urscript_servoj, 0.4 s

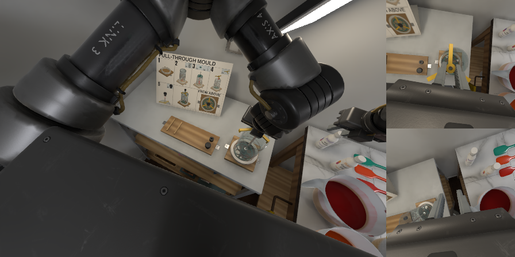R joints 121 48 -123 128 -70 -14 -3, 508 -342 303, 41 -8 -91, -18 -98 1, 30. L joints 117 -17 -108 112 -68 -11 25, 437 -94 286, 46 -11 -88, -24 -97 0, 20. Torso joints 886. Base. Head 21 59. Camera 114 23 706, 48 19 -86, 36 -93 0
servoj([2.1167, 0.8381, -2.1448, 2.2392, -1.2148, -0.2461, -0.0606]) # right
rq_move(185) # right
servoj([2.0373, -0.3042, -1.8930, 1.9483, -1.1875, -0.2002, 0.4386]) # left
rq_move(208) # left
set_torso([0.886])
set_base([0.000, 0.000, 0.0000])
set_head([0.3707, 1.0308])

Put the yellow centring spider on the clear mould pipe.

servoj([2.1165, 0.8393, -2.1448, 2.2387, -1.2140, -0.2461, -0.0624]) # right
servoj([2.0345, -0.3214, -1.8891, 1.9231, -1.1875, -0.1976, 0.4321]) # left
rq_move(255) # left
set_base([0.000, 0.000, -0.0002])
set_head([0.3724, 1.0283])
